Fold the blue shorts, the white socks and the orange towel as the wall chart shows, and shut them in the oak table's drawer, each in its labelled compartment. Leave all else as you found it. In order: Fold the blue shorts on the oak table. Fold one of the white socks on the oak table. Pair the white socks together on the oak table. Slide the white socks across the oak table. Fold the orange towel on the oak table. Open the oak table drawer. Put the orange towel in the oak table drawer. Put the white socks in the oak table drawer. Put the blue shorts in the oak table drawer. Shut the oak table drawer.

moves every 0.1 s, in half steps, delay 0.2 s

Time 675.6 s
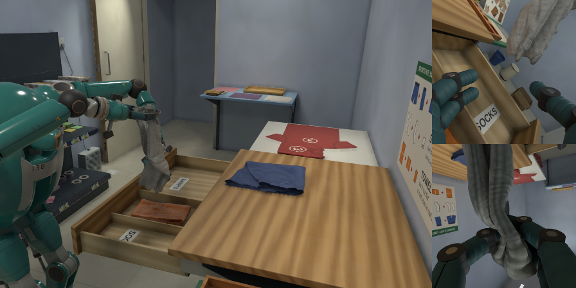C519 R449571510567531568429500570000t500493646i512504648m488506647e354581429 L446640553513514402431430481059t500539645i512462647m488463647e409577655

hold
hold
hold
hold
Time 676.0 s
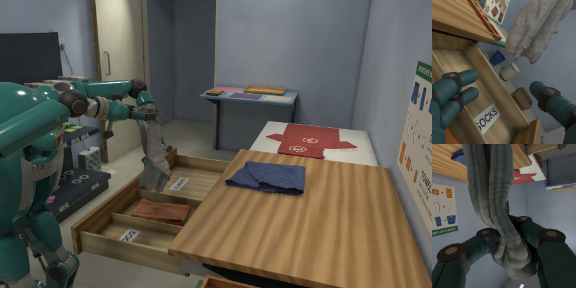C519 R449571510567531568429500570000t500493646i512504648m488506647e354581429 L446640553513514402431430481059t500539645i512462647m488463647e409577655

hold
hold
hold
R500516500
R500534500
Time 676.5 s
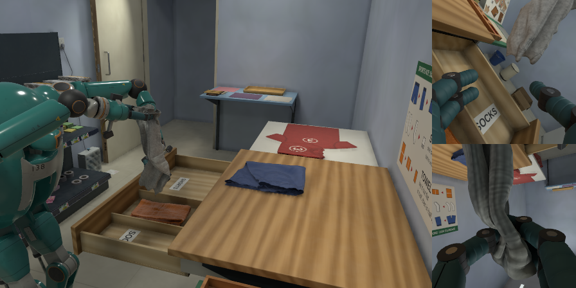C519 R449571510567531568429500570000t500493646i512504648m488506647e354581429 L446640553513514402431430481059t500539645i512462647m488463647e409577655

R500542500
R500540500
R500540500
R500542500
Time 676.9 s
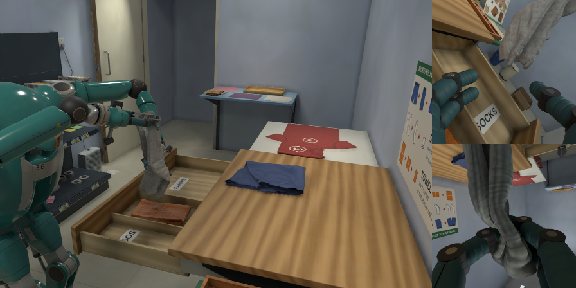C519 R449576510567531568429500570000t500493646i512504648m488506647e353584428 L446640553513514402431430481059t500539645i512462647m488463647e409577655

R500540500
R500538500
R500522500
R500508500
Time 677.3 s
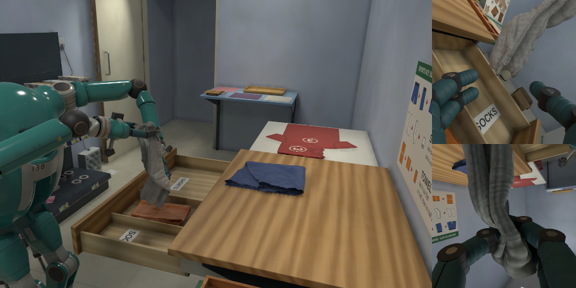C519 R449585510567531568429500570000t500493646i512504648m488506647e352588428 L446640553513514402431430481059t500539645i512462647m488463647e409577655

hold
hold
hold
R500500500
R499500502
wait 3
